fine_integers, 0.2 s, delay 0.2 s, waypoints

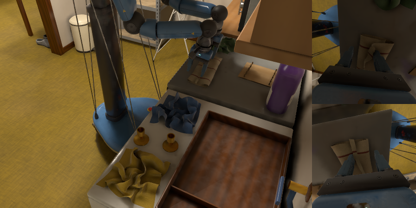R 466 -99 894, -13 0 -99, -99 1 13, 60. L 463 74 895, -13 0 -99, 99 -1 -13, 60. Base. Camera 757 -1108 1610, -33 66 -67, 89 45 0
46582,-9868,89433,21406,-21651,-1443,6013,46315,7427,89455,-21669,-21351,1453,6024,0,0,0

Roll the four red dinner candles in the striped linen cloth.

44346,-9873,89433,21533,-21753,-1230,6013,43633,7197,89455,-21791,-21452,1213,6023,-1,8,2
